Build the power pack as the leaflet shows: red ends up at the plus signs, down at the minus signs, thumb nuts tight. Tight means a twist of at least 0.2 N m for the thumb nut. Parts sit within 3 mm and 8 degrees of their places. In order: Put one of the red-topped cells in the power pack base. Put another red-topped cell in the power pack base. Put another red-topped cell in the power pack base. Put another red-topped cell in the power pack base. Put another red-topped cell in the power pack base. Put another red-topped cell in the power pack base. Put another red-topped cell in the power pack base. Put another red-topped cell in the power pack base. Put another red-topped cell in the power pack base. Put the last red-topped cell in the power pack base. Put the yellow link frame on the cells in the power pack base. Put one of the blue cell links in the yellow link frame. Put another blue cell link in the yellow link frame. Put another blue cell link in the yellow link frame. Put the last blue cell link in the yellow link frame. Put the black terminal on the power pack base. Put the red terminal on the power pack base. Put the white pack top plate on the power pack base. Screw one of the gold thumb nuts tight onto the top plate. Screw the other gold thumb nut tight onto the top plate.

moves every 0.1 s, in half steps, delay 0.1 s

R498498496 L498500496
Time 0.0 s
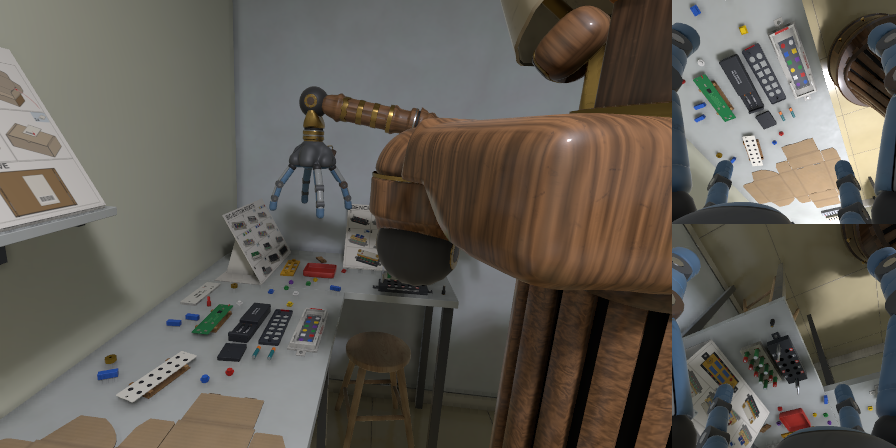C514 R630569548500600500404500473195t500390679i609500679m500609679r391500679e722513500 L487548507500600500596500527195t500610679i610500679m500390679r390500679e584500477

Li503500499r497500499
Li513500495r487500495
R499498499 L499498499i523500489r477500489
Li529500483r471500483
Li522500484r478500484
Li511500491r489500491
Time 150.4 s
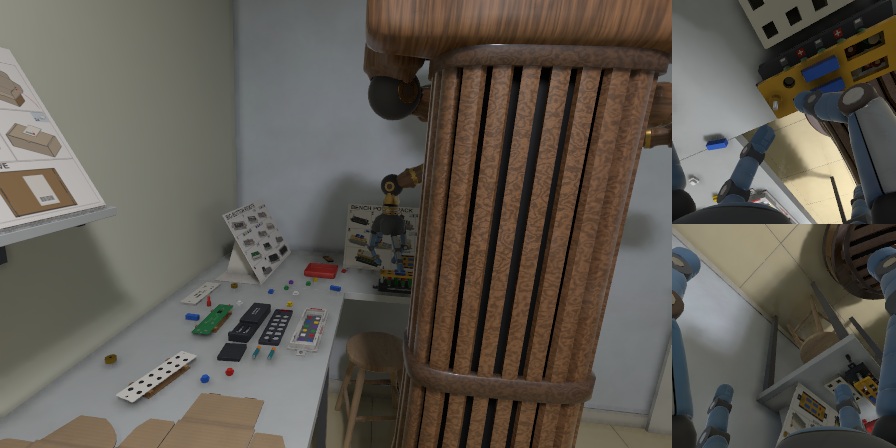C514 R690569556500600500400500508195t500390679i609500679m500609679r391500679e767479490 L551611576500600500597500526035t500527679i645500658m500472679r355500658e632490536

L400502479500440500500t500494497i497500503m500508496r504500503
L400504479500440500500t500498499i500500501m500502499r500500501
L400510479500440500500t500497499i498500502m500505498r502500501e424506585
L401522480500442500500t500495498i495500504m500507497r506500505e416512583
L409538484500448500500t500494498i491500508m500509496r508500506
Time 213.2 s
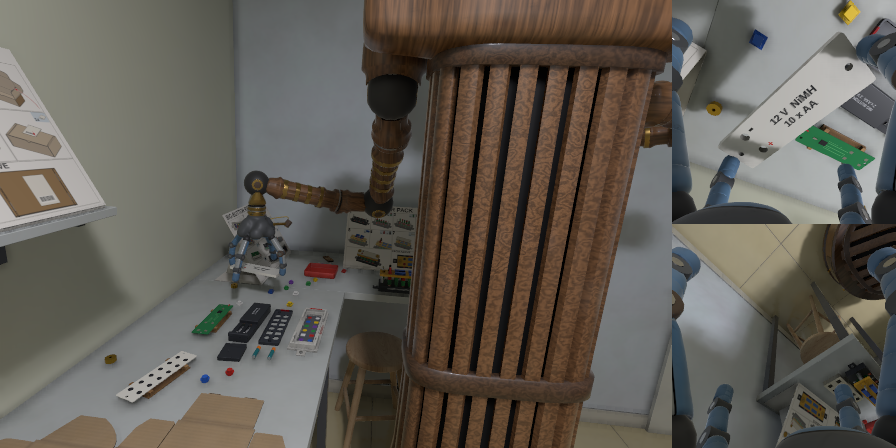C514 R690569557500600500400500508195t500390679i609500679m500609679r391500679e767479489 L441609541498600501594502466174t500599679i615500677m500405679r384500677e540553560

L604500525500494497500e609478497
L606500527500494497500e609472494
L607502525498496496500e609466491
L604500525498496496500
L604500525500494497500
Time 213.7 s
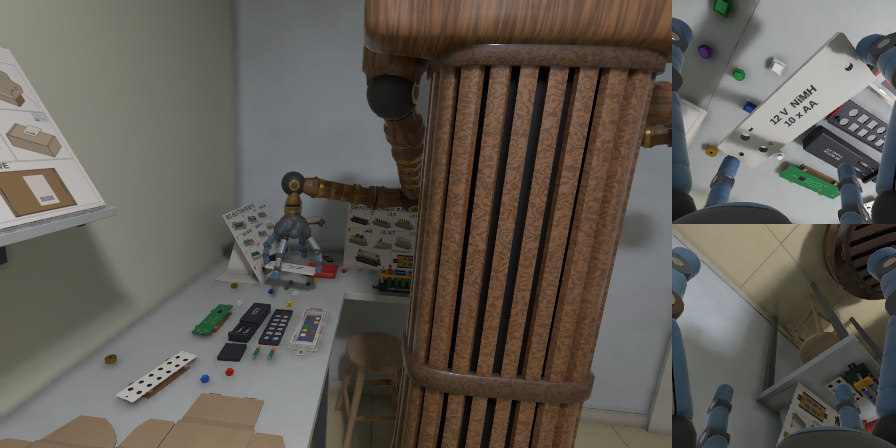C514 R690569557500600500400500508195t500390679i609500679m500609679r391500679e767479489 L470609549499600500596501471174t500599679i615500677m500405679r384500677e571547558

L603500527500494497500
L603500527500496497500
L603500527499496499500
L604500525499494499500
L604498525500494497500
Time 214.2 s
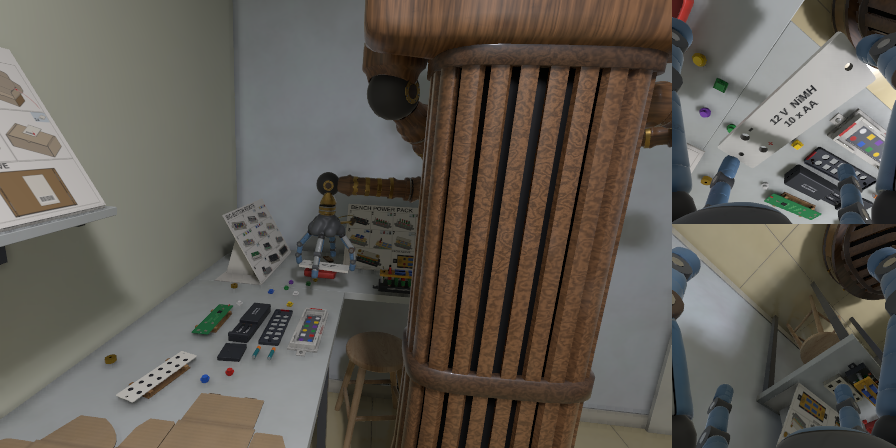C514 R690569557500600500400500508195t500390679i609500679m500609679r391500679e767479489 L499609557499600500597501476174t500599679i615500677m500405679r384500677e600534550

L604498525500496497500
L602500525499496499500
L602500525499494499500
L603498524
L603498524501496499500
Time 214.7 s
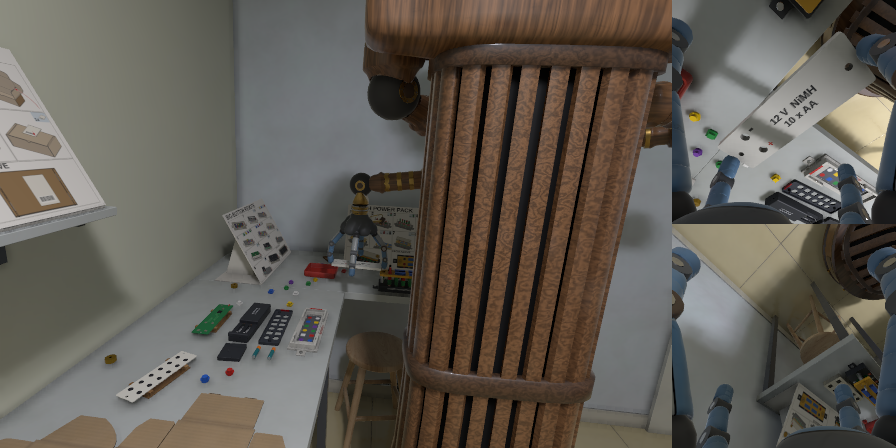C514 R690569557500600500400500508195t500390679i609500679m500609679r391500679e767479490 L528609564500600500598500482174t500599679i615500677m500405679r384500677e623517536

L603500524501494499500
L603500524e546434450
L599500525499496499500e539440454
L590500523499496499500e531452458
L580502519501496499500e524462462
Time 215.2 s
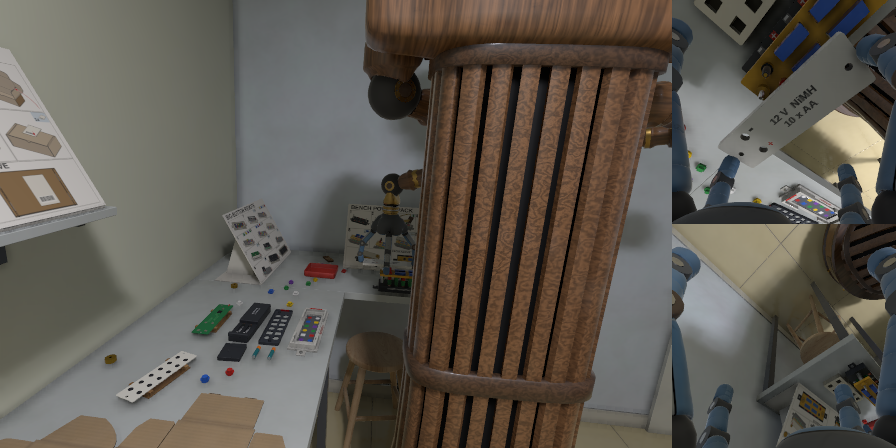C514 R690569556500600500400500508195t500390679i609500679m500609679r391500679e767479490 L556609572500600500599500486174t500599679i615500677m500405679r384500677e637501522

L567504515501496499500
L553504510
L534506507
L517508505
hold
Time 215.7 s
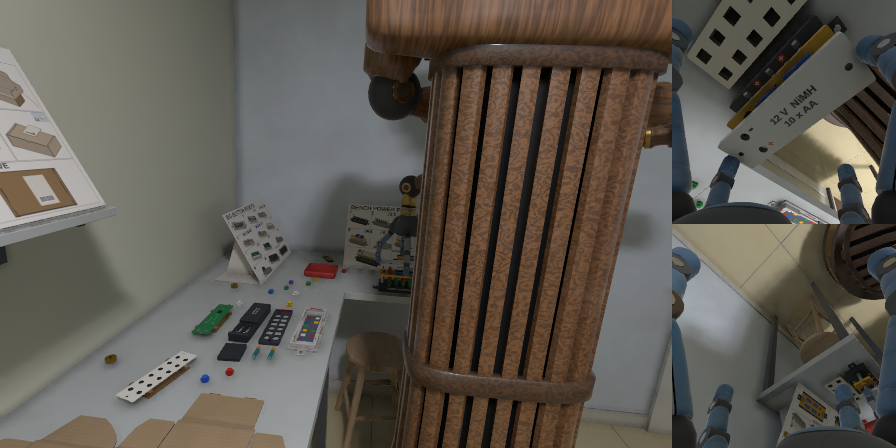C514 R690569556500600500400500508195t500390679i609500679m500609679r391500679e767479490 L571611575500600500599500488174t500599679i615500677m500405679r384500677e641494514

L499500499
hold
L497498497500498500500
hold
hold
hold
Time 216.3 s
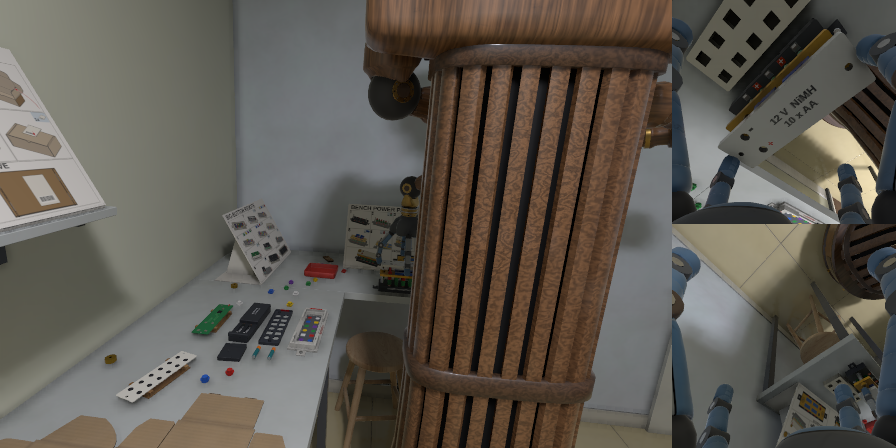C514 R690569557500600500400500508195t500390679i609500679m500609679r391500679e767479490 L572611576500600500599500489174t500599679i615500677m500405679r384500677e641494514

hold
L496500499
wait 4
L496498499
L494500500
L494506500
L496510499
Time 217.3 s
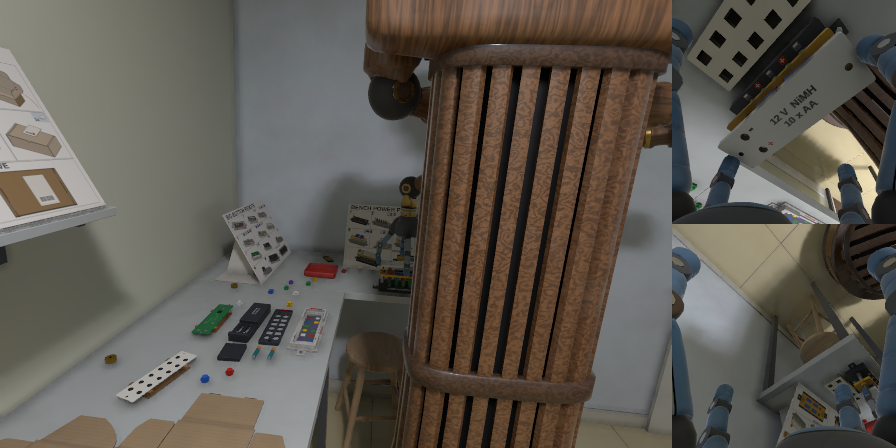C514 R690569557500600500400500508195t500390679i609500679m500609679r391500679e767479490 L571612576500600500599500489174t500599679i615500677m500405679r384500677e641495515

L497510497
L499508499m500518502
L499508499
L497510497
L497510497
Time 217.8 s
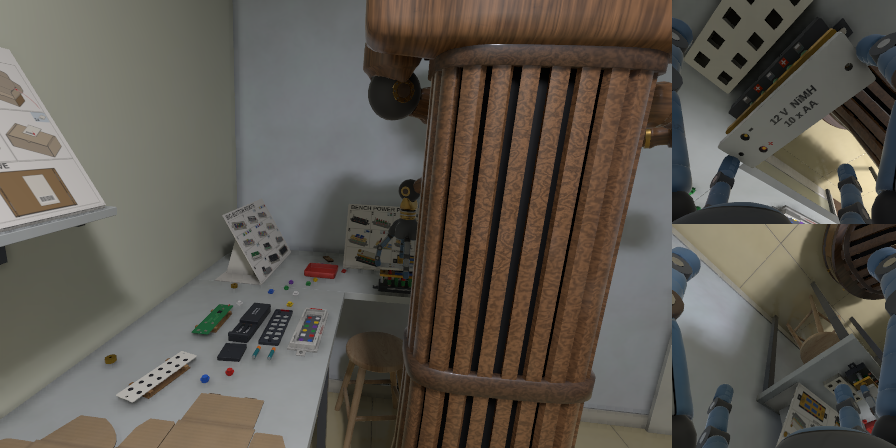C514 R690569557500600500400500508195t500390679i609500679m500609679r391500679e767479490 L571615576500600500599500489174t500599679i615500677m500405679r384500677e640497515

L499510499
L499508499
L497506497
L497504497
hold
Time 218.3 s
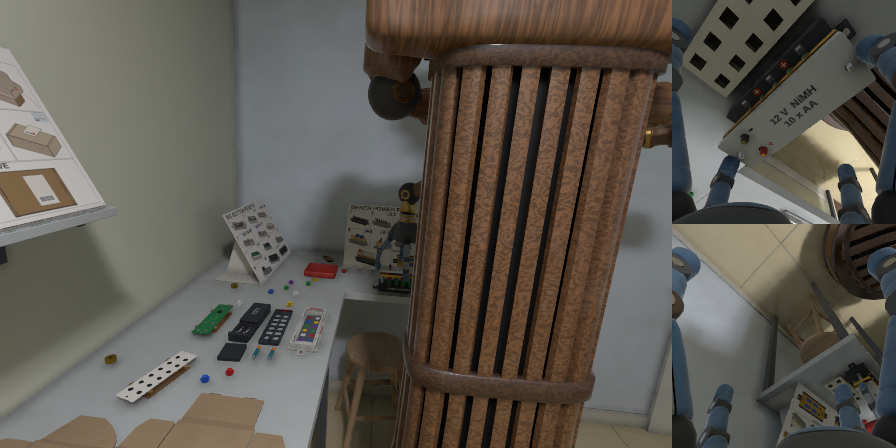C514 R690569557500600500400500508195t500390679i609500679m500609679r391500679e767479490 L571617576500600500599500489174t500599679i615500677m500405679r384500677e640499515

hold
L499500499t500489502m500515502
L499500499501498499500t500495501m500506501
Lt500501500m500499500
L497500497500500500500t500501500m500499500
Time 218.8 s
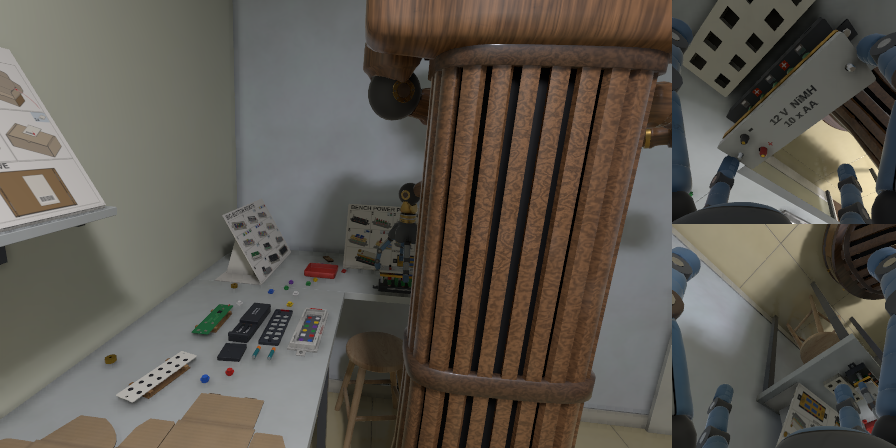C514 R690569557500600500400500508195t500390679i609500679m500609679r391500679e767479490 L571618576500600500599500490176t500599679i615500677m500404678r384500677e640499515

Lt500502500m500499500
L499496499t500502500m500498500
L499482499t500504500m500496500
L497468497t500503500i504500498m500495500r496500498
L491470495500498500500i516500491m500494500r484500491
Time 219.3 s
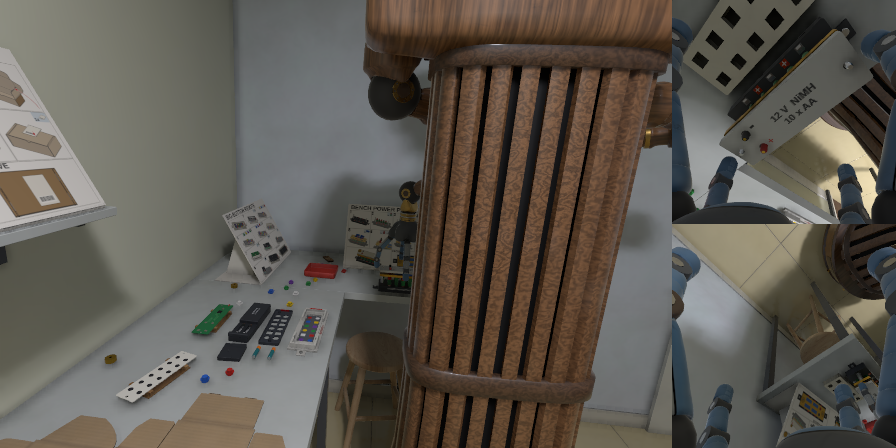C514 R690569557500600500400500508195t500390679i609500679m500609679r391500679e767479490 L571615576500600500599500490185t500604679i615500677m500400678r384500677e640498515

L481480491500496500500t500499500i520500488r483500490
L454490482500490500500t500499500i516500490r484500490
L429498473500486500500t500501500i513500491r486500490
L411500464499482499500i510500493r489500492
L402500462499480499500i508500493r492500493
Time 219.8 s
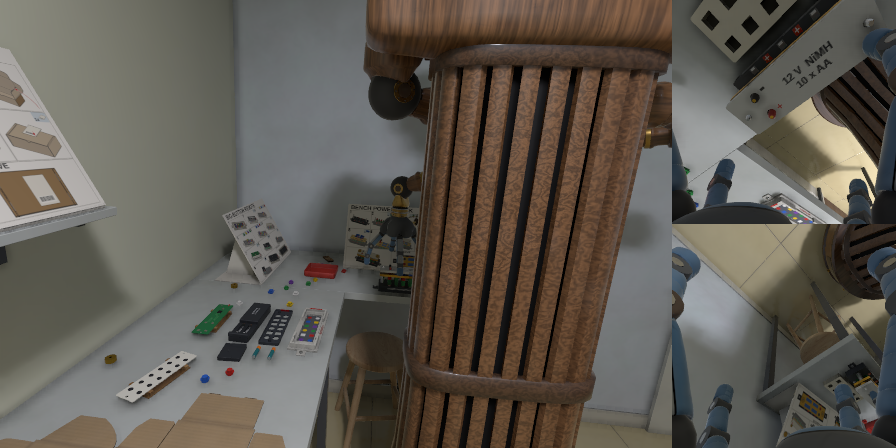C514 R690569556500600500400500508195t500390679i609500679m500609679r391500679e767479490 L560612571499600500600501498191t500605678i639500663m500395678r361500663e639497518

L399500459500480500500i504500496r495500496e467526559
L398500458500480500500i503500498e462532563
L398498458500480500500
L398500458499480501500
L399500459499480501500
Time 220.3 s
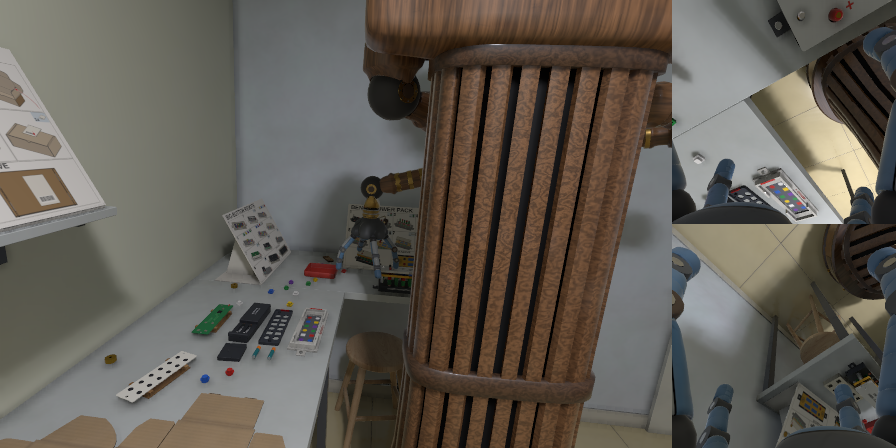C514 R690569557500600500400500508195t500390679i609500679m500609679r391500679e767479490 L535611561500600500599500515191t500605679i646500657m500395678r354500657e629507534

L399500459500480500500
L398500461500478500500
L396500459500478500500
L398500458500480500500
L399500459499480501500
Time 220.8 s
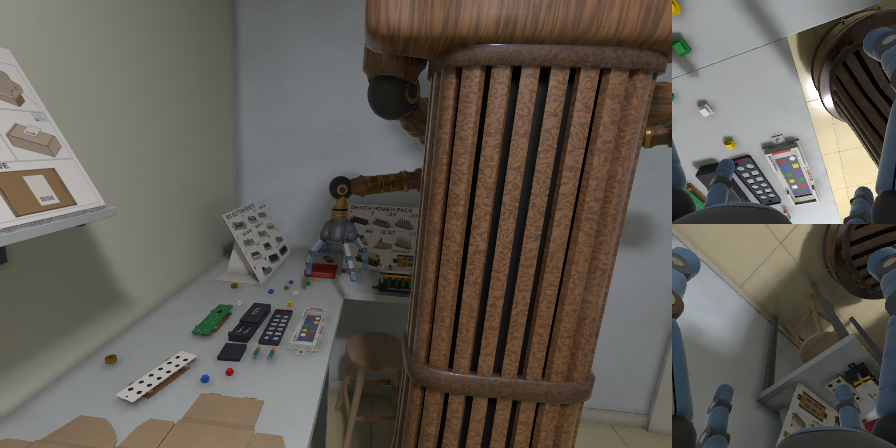C514 R690569557500600500400500508195t500390679i609500679m500609679r391500679e767479489 L505612549500600500593500536191t500605679i646500657m500395678r354500657e609520552

L399500459499480501500
L399500459500480500500
L399500459500480500500
L398500458500480503500
L399500459500480503500
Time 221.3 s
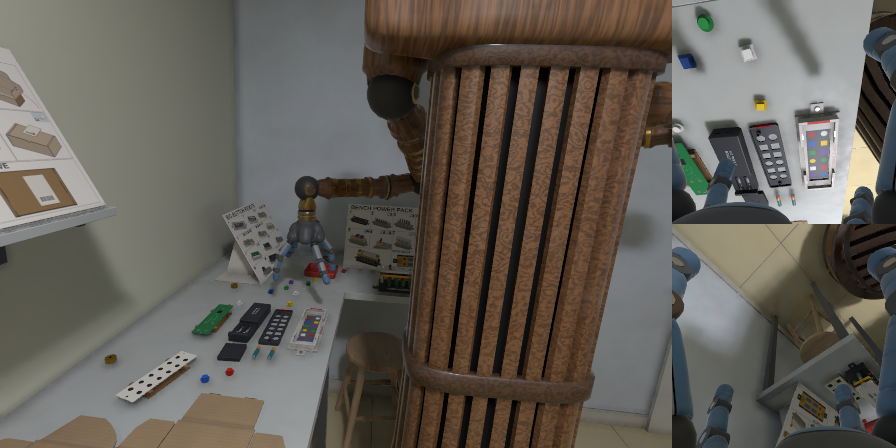C514 R690569557500600500400500508195t500390679i609500679m500609679r391500679e767479489 L478612538500600499585500553191t500605679i646500657m500395678r354500657e580532566

L399500459500480503500
L398500461500480500500
L398500461501480501500
L398500461500478503500
L398500463500478503500
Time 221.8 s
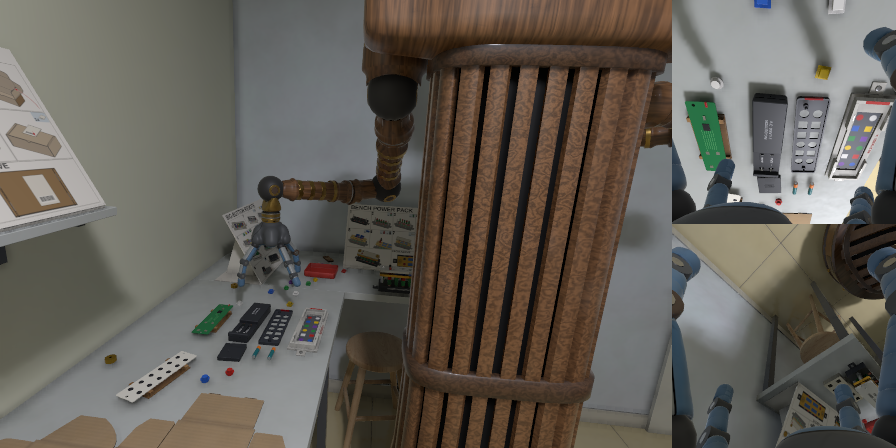C514 R690569557500600500400500508195t500390679i609500679m500609679r391500679e767479489 L450612527500600499573501569191t500605679i646500657m500395678r354500657e547540570

L398500466500480503500
L395500469500480503500
L395500472500478503500e396488495
L396500478500478503500e401480493
L395500488499478504500e406478490
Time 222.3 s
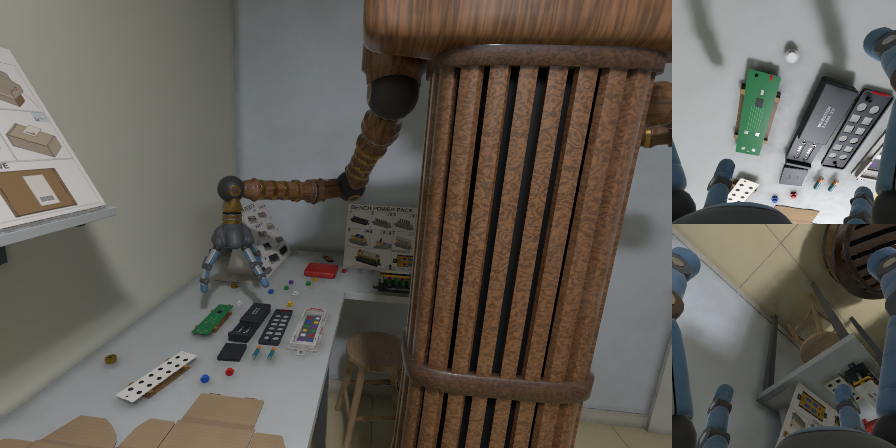C514 R690568557500600500400500508195t500390679i609500679m500609679r391500679e767479489 L422612518501600498557501582191t500605679i646500657m500395678r354500657e516541568

L398500499499478504500
L416498521502480504500
L441498544502486504500
L476500570499492504500
L506504595
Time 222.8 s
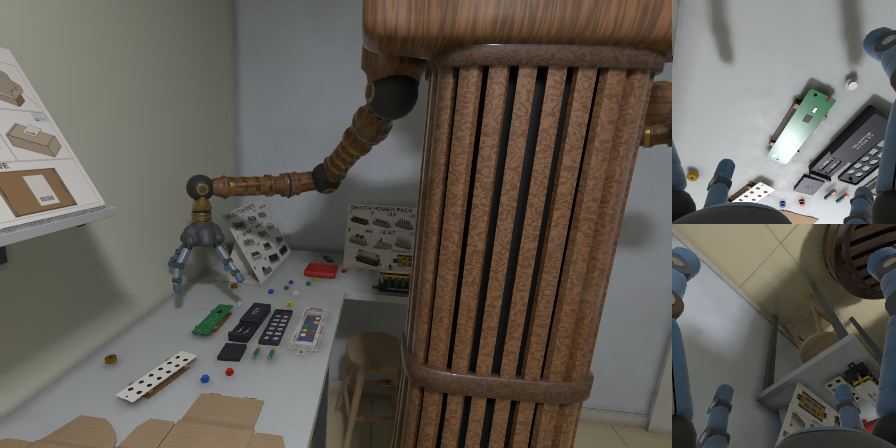C514 R689568556500600500400500508195t500390679i609500679m500609679r391500679e767479489 L400612523501600497541502591191t500605679i646500657m500395678r354500657e495535565

L520520600e549490526
L521538590e543496518
L515552563e529508504
L509558535
L504550517
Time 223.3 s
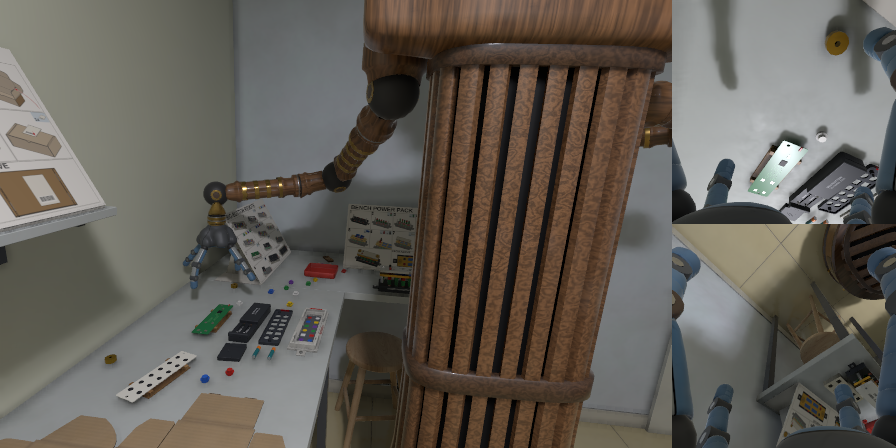C514 R690569557500600500400500508195t500390679i609500679m500609679r391500679e767479489 L404621545499600496541503591191t500606679i646500657m500395678r354500657e504533570

L502534504
L500514500
hold
L501498499
hold
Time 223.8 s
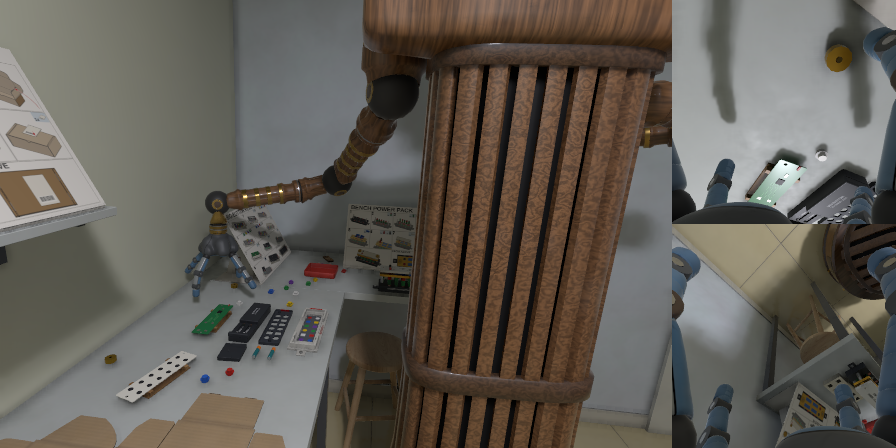C514 R689568557500600500400500508195t500390679i609500679m500609679r391500679e767479489 L404628546499600497541503591191t500606679i646500657m500395678r354500657e504536568

hold
hold
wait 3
L501518499
L500536497
L497536492
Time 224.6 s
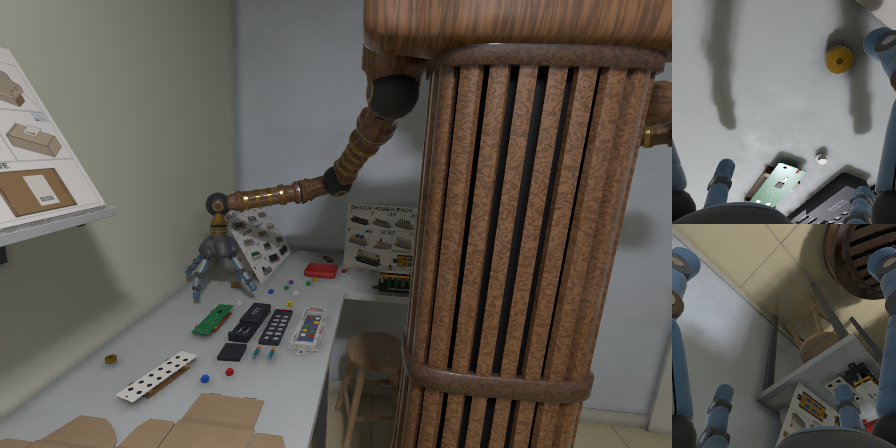C514 R690568557500600500400500508195t500390679i609500679m500609679r391500679e767479489 L405631546499600497541503591191t500606679i646500657m500395678r354500657e504537568

L492524485501500501500
L486512468
L481504453e474502490
L481500456e474500490
L486498468
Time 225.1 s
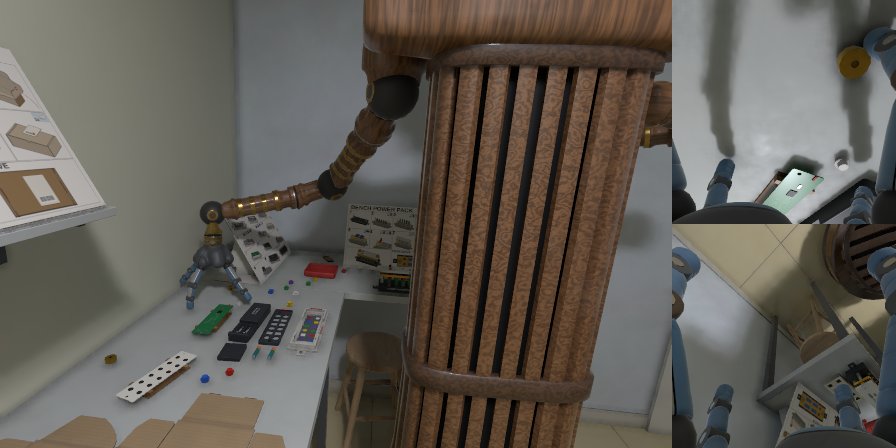C514 R689569557500600500400500508195t500390679i609500679m500609679r391500679e767479489 L401635539499600498541503591191t500606679i646500657m500395678r354500657e500540564

L494498483
L498498493
hold
hold
L501494499
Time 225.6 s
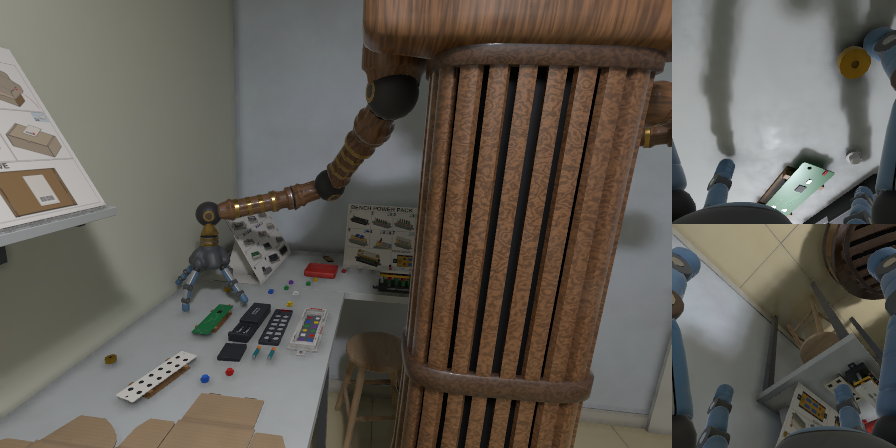C514 R689569557500600500400500508195t500390679i609500679m500609679r391500679e767479489 L400635536499600498541503591191t500606679i646500657m500395678r354500657e498540563

L501488499
L499484499
L499482499
L501482501501498499500
L503484506501496499500
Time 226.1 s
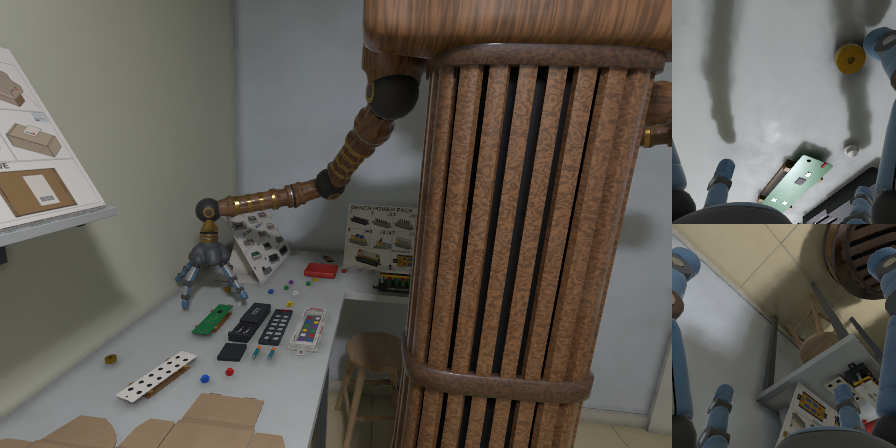C514 R689568557500600500400500508195t500390679i609500679m500609679r391500679e767479489 L400632536499600498541503591191t500606679i646500657m500395678r354500657e498539563

L506488511500494500500
L509490517500492500500t500497500m500504500
L511494521500488500500t500491500m500510500
L512498522501486499500t500488500m500513500
L512500522501484499500t500490500m500513500
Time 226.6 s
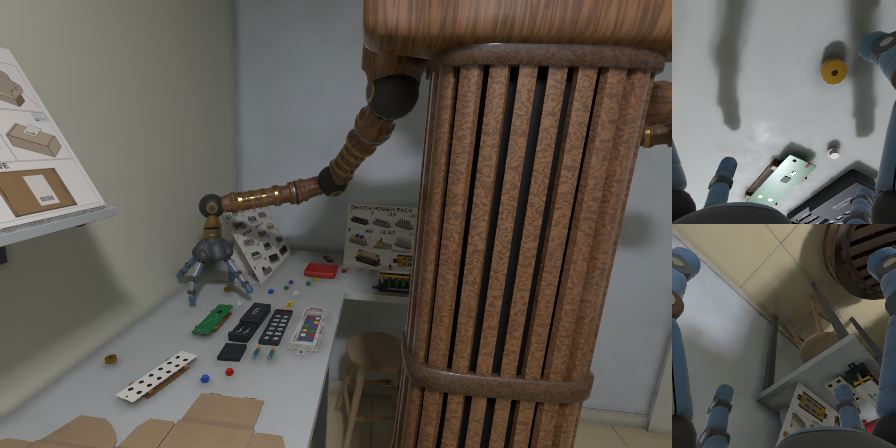C514 R689568557500600500400500508195t500390679i609500679m500609679r391500679e767479489 L402630540499600498533502594177t500599679i646500657m500402679r354500657e500537566

L512498519501482501500t500494500m500513500
L511498518501480501500t500496500m500513500
L509498519501476499500t500495500m500513500
L509498519501474499500t500493500m500513500e502480515
L509500519500476500500t500491500m500513500e505480515
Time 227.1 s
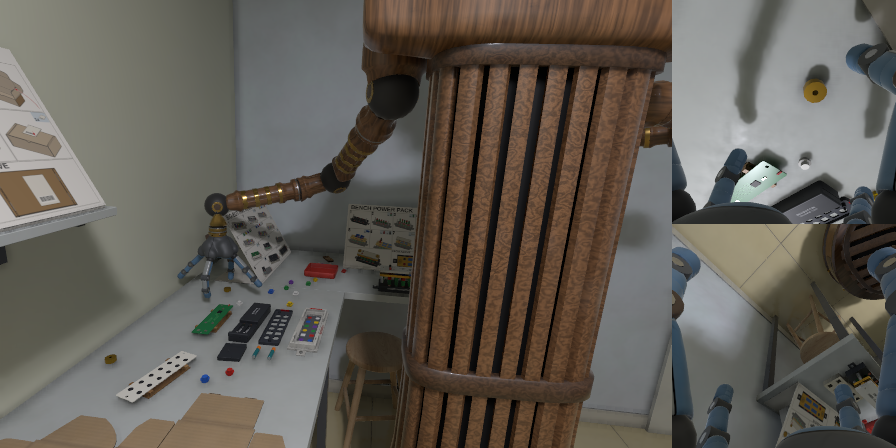C514 R689568557500600500400500508195t500390679i609500679m500609679r391500679e767479489 L405629546500600499513501599145t500588679i646500657m500423678r354500657e503534569

L511500518500476500500t500491500m500512500
L509498517500476500500t500491500m500512500
L508498512501478499500t500491500m500512500
L508498512503480500500t500491500m500512500
L506498511501482501500t500489500m500512500
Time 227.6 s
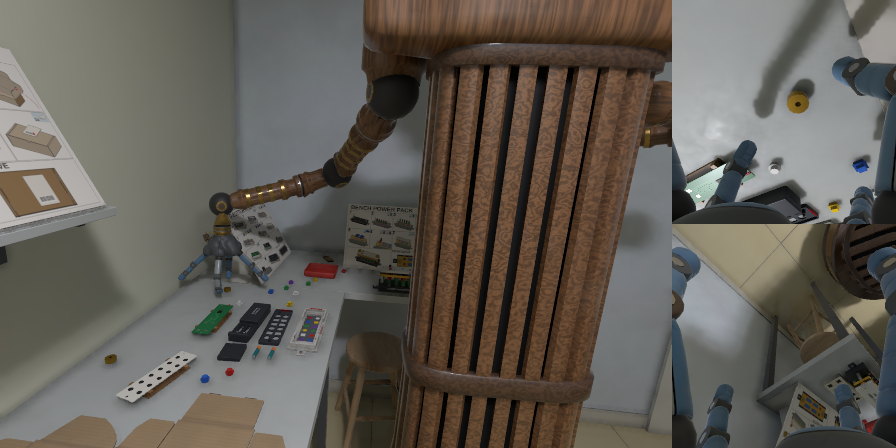C514 R689569557500600500400500508195t500390679i609500679m500609679r391500679e767479489 L407629551500600500491500600111t500573679i646500657m500442679r354500657e504530572

L505500510500484500500t500488500m500511500
L505500507500486500500t500488500m500511500
L503500506500488500500t500488500m500511500
L503498506500490500500t500488500m500511500
L503498503501492499500t500488500m500512500
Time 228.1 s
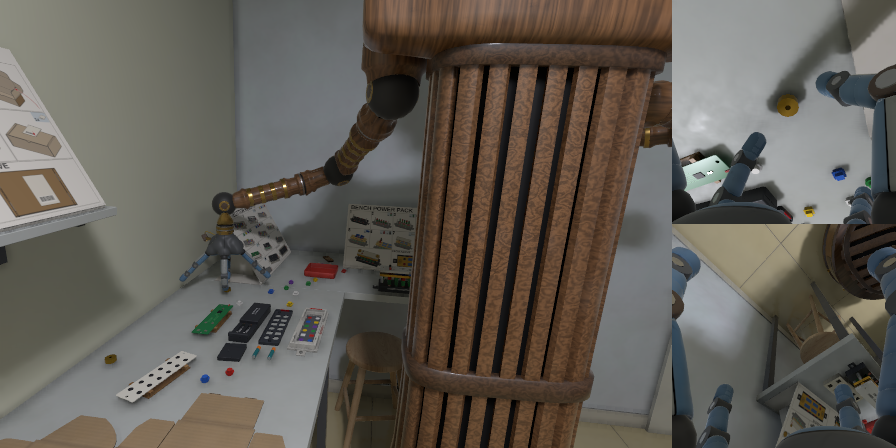C514 R689568557500600500400500508195t500390679i609500679m500609679r391500679e767479489 L408630554500600500478500597079t500556679i646500657m500457679r354500657e505528574

L503498503501494499500t500488500m500511500
L501500501500496500500t500488500m500505500
Lt500488500m500504500
Lt500494500m500501500
Lt500498499i498500502m500507498r501500501
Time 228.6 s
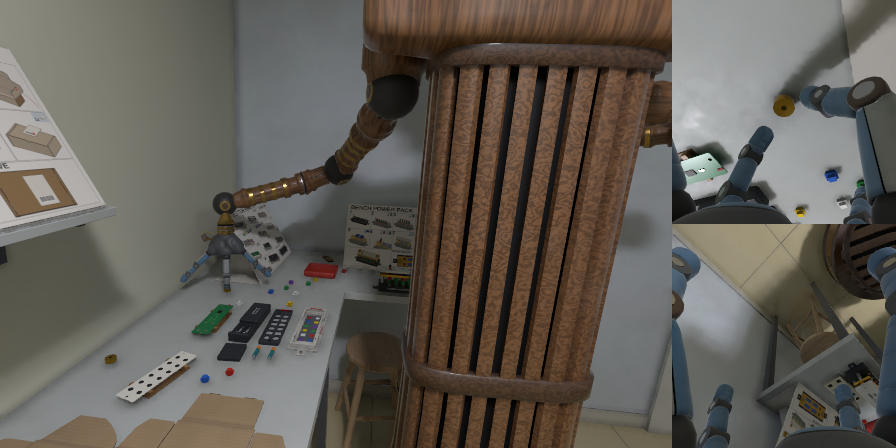C514 R689568557500600500400500508195t500390679i609500679m500609679r391500679e767479489 L409630555500600500473500596044t500534679i646500657m500470679r354500657e505527574

Lt500498500i500501500m500501500r500501500
Lt500499500i500501500m500501500
L499512499t500495499i498500502m500505498r502500501
L499524499t500496500i501500499m500498500r500499500
L500526497t500498499i500499500m500502499r500500499
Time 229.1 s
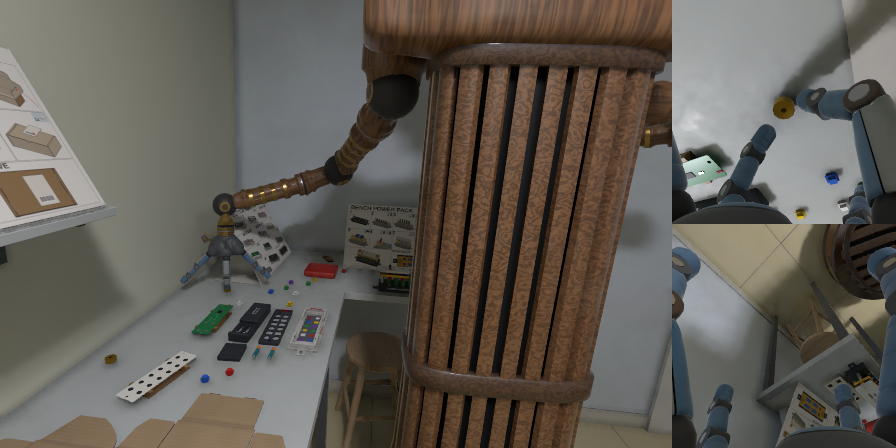C514 R689568557500600500400500508195t500390679i609500679m500609679r391500679e767479489 L409632555500600500473500596035t500530678i645500658m500475677r357500660e505528574

L499520499t500499501i501500499m500496502r495500496
L499512499t500500501
hold
Lm500499500r498500498
Lt500497500m500503500
Lt500494500m500506500
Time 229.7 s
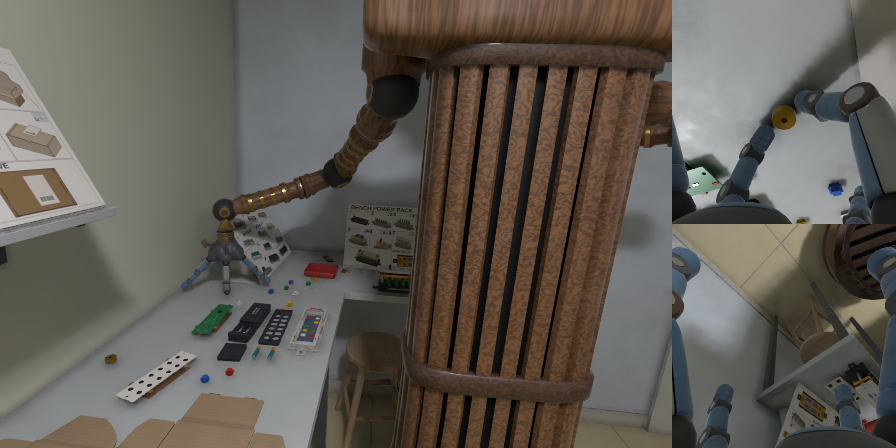C514 R689568557500600500400500508195t500390679i609500679m500609679r391500679e767479489 L408635555500600500473500596038t500529679i644500659m500471679r355500659e504530572

hold
Lt500494500m500506500
Lm500503499
Lt500496498i501500499m500506497r498500498
Lt500493496i497500502m500510495r502500501
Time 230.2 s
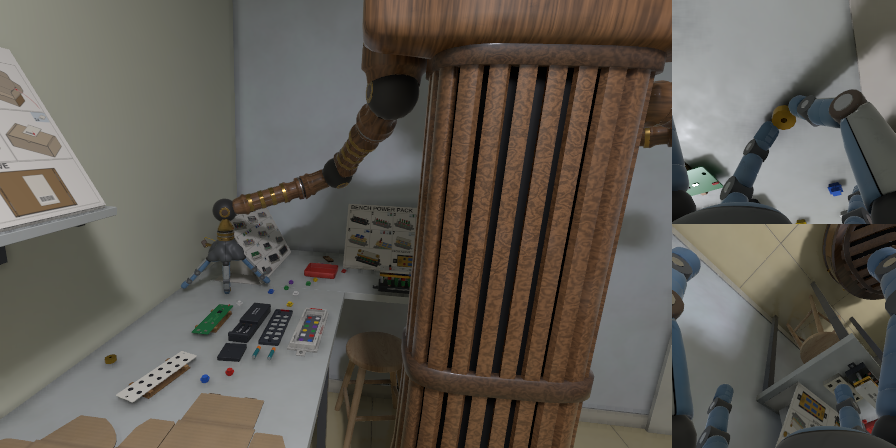C514 R689568557500600500400500508195t500390679i609500679m500609679r391500679e767479489 L408635555500600500473500596022t500521679i644500659m500479679r357500660e505530572

Lt500492495i493500506m500513494r506500505
Li492500507m500512495r508500506
Lt500493497i493500505m500511495r506500504
Li494500504r504500503
Li494500504r501500500
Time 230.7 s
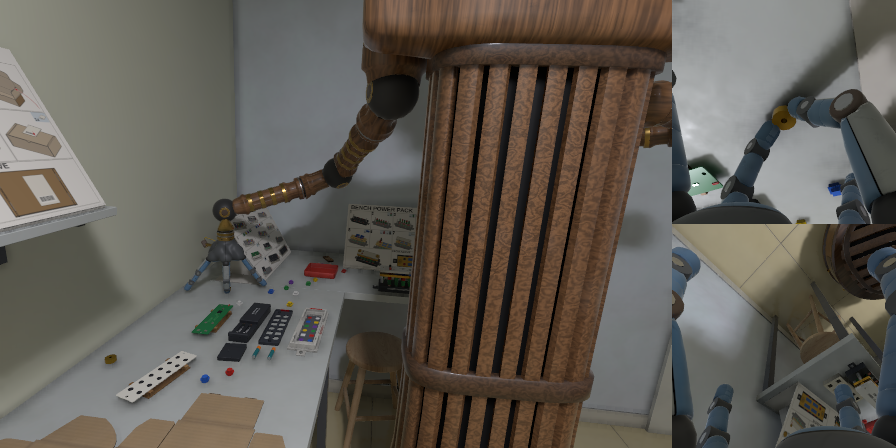C514 R689568557500600500400500508195t500390679i609500679m500609679r391500679e767479489 L408635555500600500473500596019t500520678i633500668m500481678r371500671e504530572

L500496497i494500504r499500499
L500478497
L501454499i496500502r505500503e504476517
L501426499e507462525
L501410499e508458527
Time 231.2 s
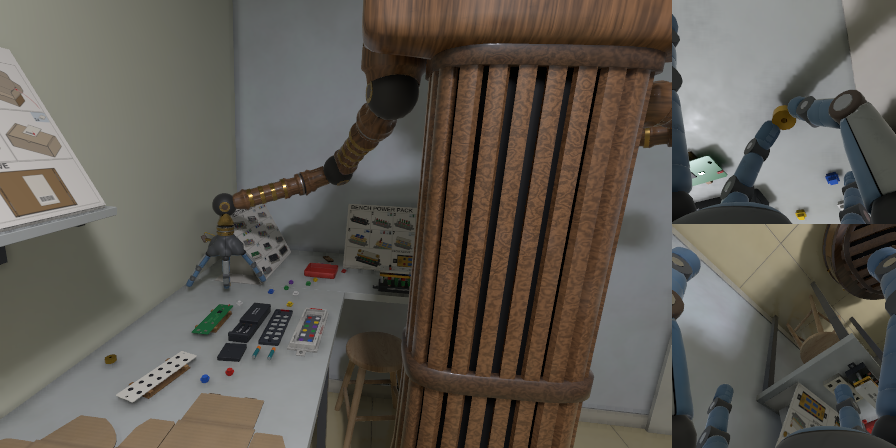C514 R689568557500600500400500508195t500390679i609500679m500609679r391500679e767479489 L409629555500600500473500596019t500520679i625500673m500481678r374500672e505528574

L503410494i496500502m499511494r503500501e509462522
L507426490e508468518
L511452485i496500502r503500501
L519476485i497500501r505500502
L539490487
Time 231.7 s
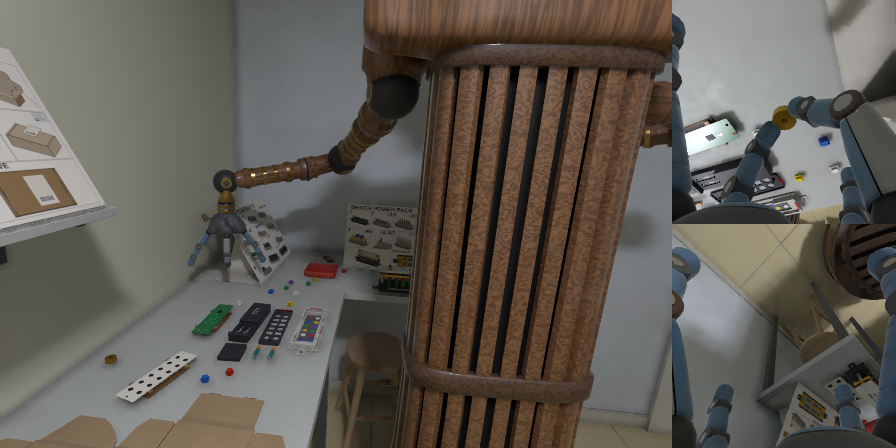C514 R689569557500600500400500508195t500390679i609500679m500609679r391500679e767479489 L410610553499600500473499596019t500520679i620500675m500481678r379500675e508518580

L562498494499502499500i497500501r505500502
L586500500500504500500
L602498504500504500500e598496514
L608498507499504499500
L609500508500504497500
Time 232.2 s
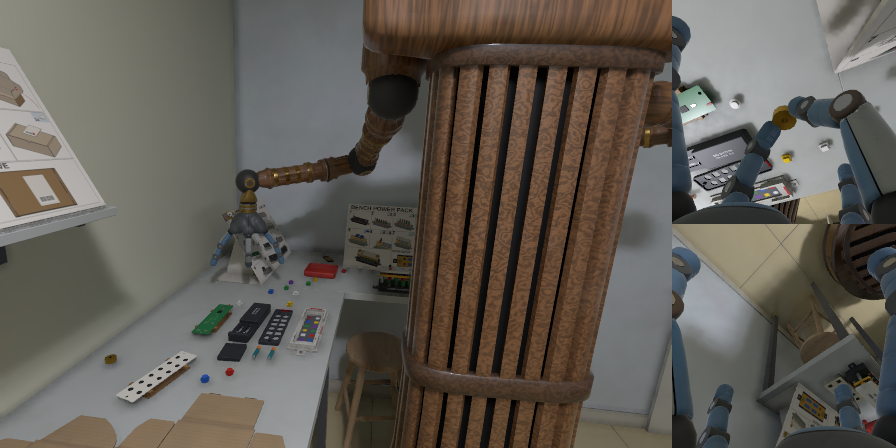C514 R690568557500600500400500508195t500390679i609500679m500609679r391500679e767479489 L432609553499600501475499597019t500520679i617500676m500481678r384500677e526519583

L608500509500504497500
L605500510500504497500
L605500510499504499500e606480491
L607500511499506499500e607474487
L608500512
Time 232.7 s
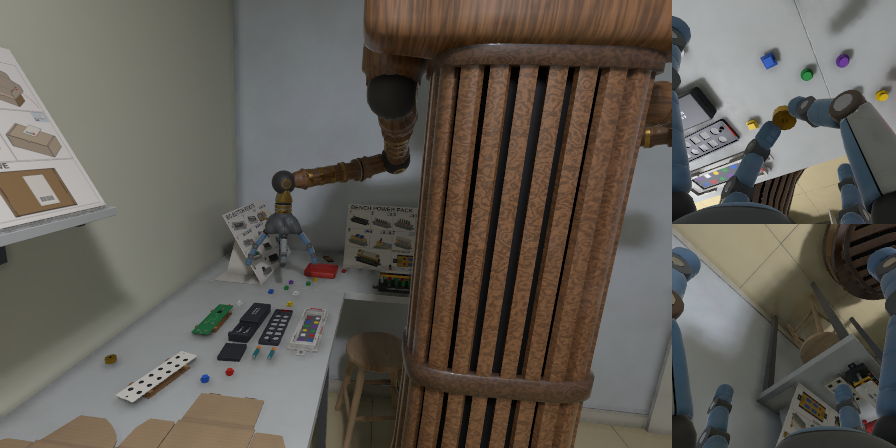C514 R690569557500600500400500508195t500390679i609500679m500609679r391500679e767479489 L461609556499600500479499598019t500520679i617500676m500481678r385500677e556516583

L607500511500504497500
L607500511500504497500
L607500511500506497500
L605500512
L604500511499504499500
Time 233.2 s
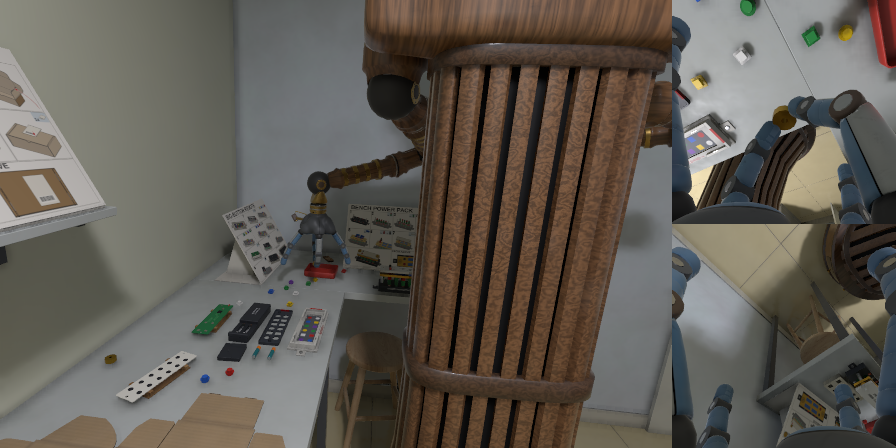C514 R690569557500600500400500508195t500390679i609500679m500609679r391500679e767479489 L491609560499600501484499599019t500520679i617500676m500481678r385500677e586508575

L605500512499504499500t500492496i498500501m501510495
L607500511499504499500
L607500511500506497500
L604498511
L604498511499504499500
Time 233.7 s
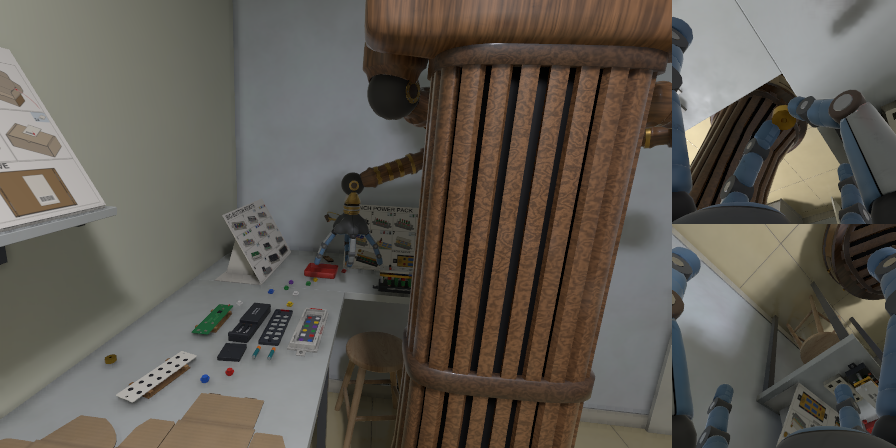C514 R690569557500600500400500508195t500390679i609500679m500609679r391500679e767479489 L521609564500600500488500599019t500520679i615500677m501481678r385500677e612496560

L605500512500506500500
L607500511501506499500
L607498511500504497500
L607500511499504499500m498510495
L605500512500506500500
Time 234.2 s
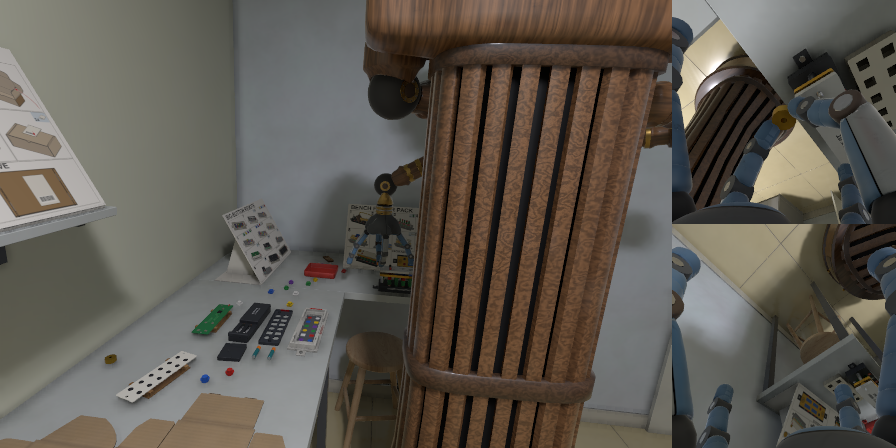C514 R690569556500600500400500508195t500390679i609500679m500609679r391500679e767479490 L550609568500600500492500600019t500520679i615500677m501481678r385500677e629481543

L604500511e542474422
L604500511501504499500e543490412
L597500510501506499500e531490428
L587502509e524494438
L571504508e520514440
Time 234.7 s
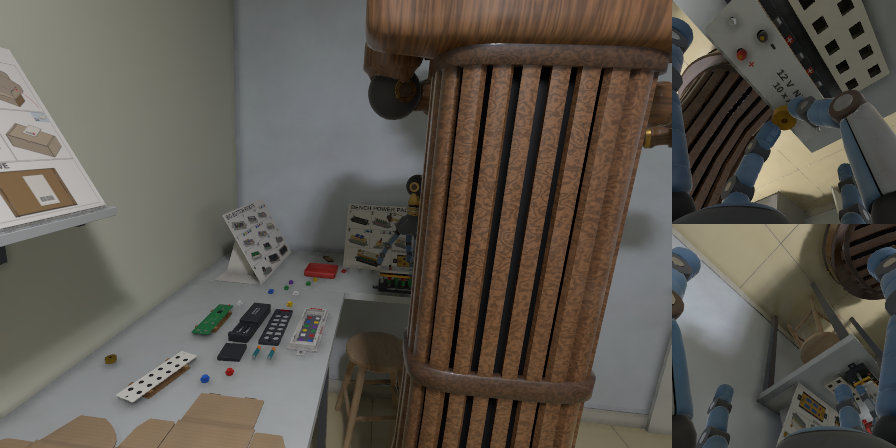C514 R690568556500600500400500508195t500390679i609500679m500609679r391500679e767479490 L579609572500600500496500600019t500520679i615500677m499481678r385500677e640474522

L558506507500504500500m501510495e514512456
L540506504e506502478
L521510500
L508506500
L501500499
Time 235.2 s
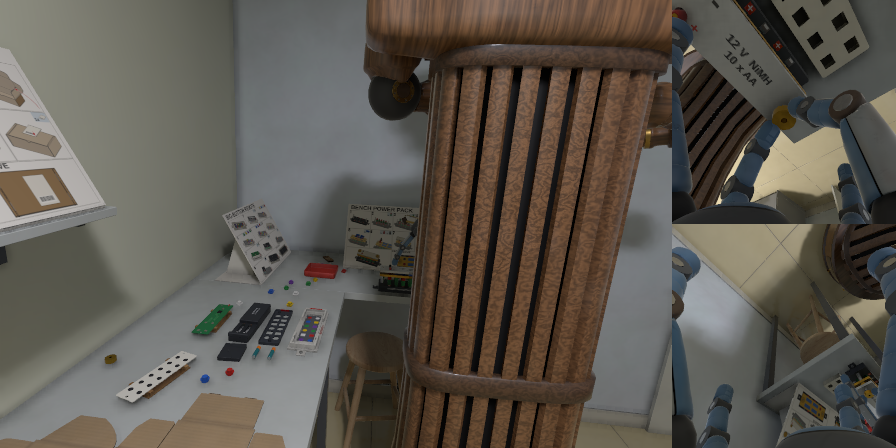C514 R690569557500600500400500508195t500390679i609500679m500609679r391500679e766479490 L591612574499600500498500600019t500519679i615500677m501481678r385500677e644476512

hold
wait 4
L496500499
hold
hold
L497498497
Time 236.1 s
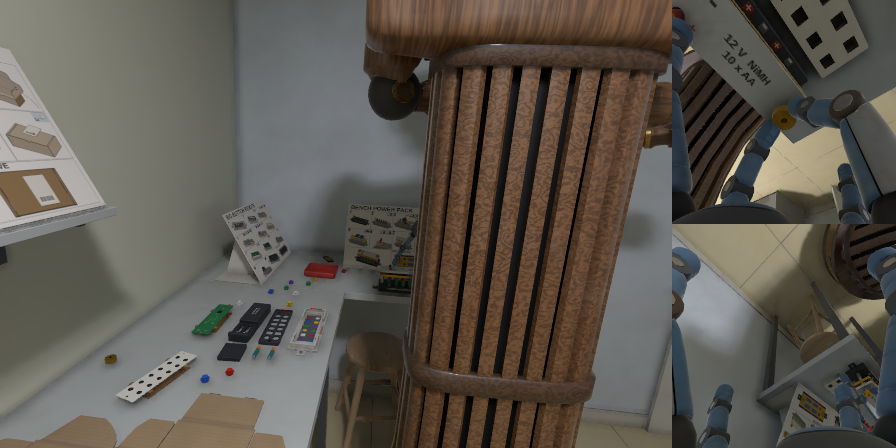C514 R690569557500600500400500508195t500390679i609500679m500609679r391500679e767479490 L591612574500600500498500600019t500519679i615500677m501481678r385500677e644476513

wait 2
L497500497
L496502496
L497504497
L497506497m499510495
L497508497
hold
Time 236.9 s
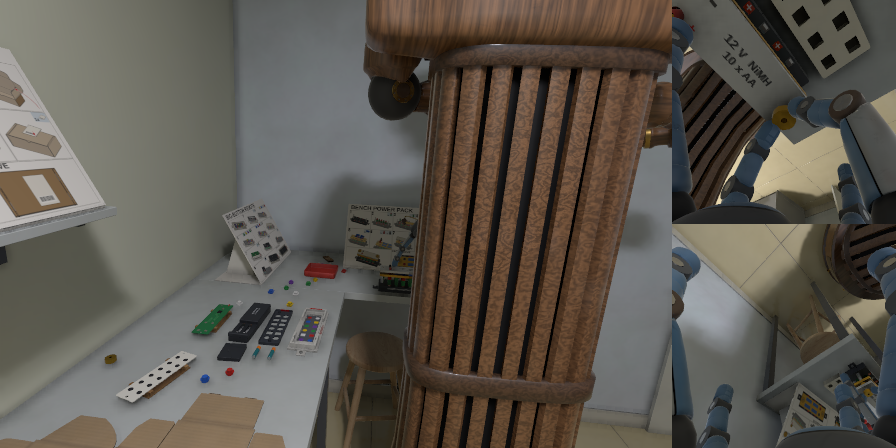C514 R690569557500600500400500508195t500390679i609500679m500609679r391500679e767479490 L591613574500600500498500600019t500519679i615500677m501481678r385500677e643477513

hold
L497500497
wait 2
L497500497500544500500
L497500497500586500500
L499500499500594500500e503532476
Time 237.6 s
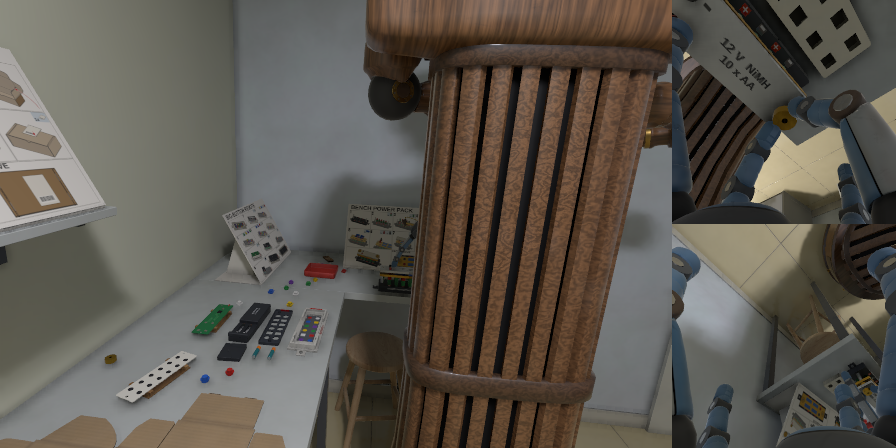C514 R690569557500600500400500508195t500390679i609500679m500609679r391500679e767479490 L591614574500600500502500600019t500520679i615500677m499481678r385500677e644479511

L500500497500588500500e499508499
L497500497500586500500e499504501
L497500497500584500500e499504501
L497500497500584500500e499504501
L497500497500584500500e499498504
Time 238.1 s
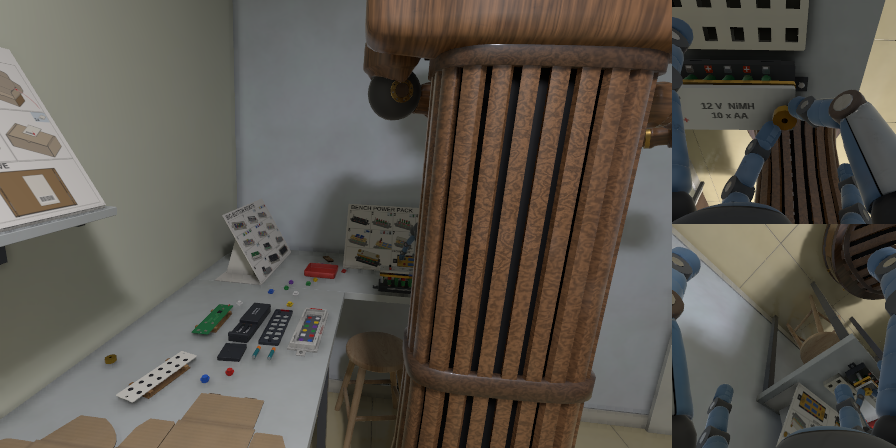C514 R690569557500600500400500508195t500390679i609500679m500609679r391500679e766479490 L591614574500600500577500563019t500520679i615500677m499481678r385500677e644483507

L497500497500582500500e499498504
L497500497500582500500e499504501
L497500497500584500500e499500504
L497500497500584500500e499500504
L497500497500582500500e499504501
